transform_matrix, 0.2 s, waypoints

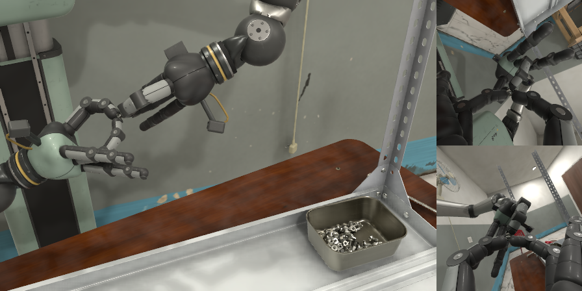R 410 80 985, 27 86 43, 94 -14 -32, 3, tips 0 -12 129, 23 96 135, 0 8 129, -23 96 135. L 410 84 987, -28 -86 -42, 72 -48 50, 5, tips 0 13 129, 23 -94 135, 0 -10 131, -23 -94 137. Camera 990 -105 1313, -72 44 -54, 53 85 0
right matrix: 0.213 0.939 0.271 0.410 -0.489 -0.138 0.861 0.080 0.846 -0.316 0.429 0.985; gripper: 0.003; thumb: 0.000 -0.012 0.129; index: 0.023 0.096 0.135; middle: 0.000 0.008 0.129; ring: -0.023 0.096 0.135
left matrix: 0.632 0.721 -0.283 0.410 0.163 -0.480 -0.862 0.084 -0.758 0.499 -0.421 0.987; gripper: 0.005; thumb: 0.000 0.013 0.129; index: 0.023 -0.094 0.135; middle: 0.000 -0.010 0.131; ring: -0.023 -0.094 0.137

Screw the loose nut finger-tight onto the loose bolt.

right matrix: 0.205 0.940 0.272 0.409 -0.485 -0.144 0.863 0.081 0.850 -0.309 0.426 0.985; gripper: 0.000; thumb: 0.000 -0.011 0.128; middle: 0.000 0.007 0.129; ring: -0.023 0.097 0.134
left matrix: 0.893 0.352 -0.281 0.409 -0.073 -0.503 -0.861 0.083 -0.445 0.789 -0.423 0.987; gripper: 0.002; thumb: 0.000 0.012 0.128; middle: 0.000 -0.008 0.130; ring: -0.023 -0.097 0.133
